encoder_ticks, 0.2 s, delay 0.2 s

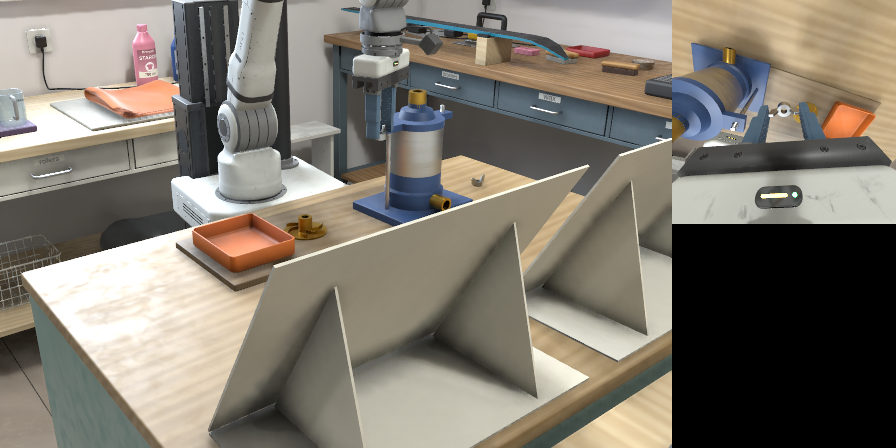R joints 0 16 86 0 79 -28, 573 4 202, -1 0 -100, 48 -88 -1, 39. Torso joints 398. Camera 1540 -668 532, -79 48 -39, 52 85 0
2043,2228,3025,2049,2946,1728,39,398

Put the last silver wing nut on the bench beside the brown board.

2106,2337,2982,2044,2878,1806,27,398
